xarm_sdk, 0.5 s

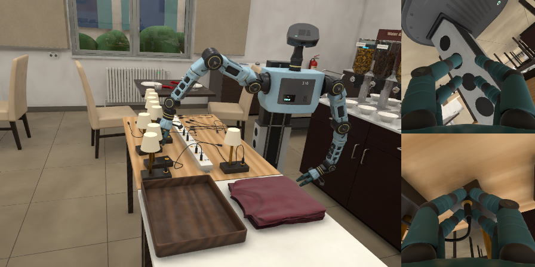R 102 -721 855, 6 -26 -96, 98 -16 11, 4, tips 18 -10 131, 19 10 131, -19 11 132, -19 -11 132. L -27 223 508, -10 -77 -63, 66 -53 53, 17, tips 19 17 131, 19 -17 131, -19 -16 131, -19 17 131. Base. Camera 1550 -751 1465, -92 16 -36, 14 99 7
right.set_servo_cartesian([102.1, -720.6, 855.0, 173.6, 14.2, 79.1])
right.set_gripper_position(28)
right.move_thumb(18.4, -9.9, 131.1)
right.move_index(18.6, 10.1, 131.3)
right.move_middle(-18.6, 11.1, 131.7)
right.move_ring(-18.6, -11.3, 131.6)
left.set_servo_cartesian([-26.5, 223.0, 507.8, 140.0, 34.1, 26.4])
left.set_gripper_position(131)
left.move_thumb(18.6, 16.8, 131.2)
left.move_index(18.6, -16.6, 131.1)
left.move_middle(-18.6, -16.4, 131.0)
left.move_ring(-18.6, 16.7, 131.1)
base.move(0.0, 0.0, 0.0)

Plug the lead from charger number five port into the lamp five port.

right.set_servo_cartesian([101.7, -722.7, 849.1, 174.9, 8.3, 80.2])
right.set_gripper_position(25)
right.move_index(18.6, 9.6, 131.2)
right.move_middle(-18.6, -18.8, 113.7)
right.move_ring(-18.6, 17.9, 116.5)
left.set_servo_cartesian([-26.5, 223.1, 507.8, 140.0, 34.1, 26.4])
left.set_gripper_position(134)
left.move_thumb(18.6, 16.4, 130.7)
left.move_index(18.6, -17.2, 130.6)
left.move_middle(-18.6, -16.8, 131.1)
left.move_ring(-18.6, 16.5, 131.1)
base.move(0.1, 0.1, 0.0)
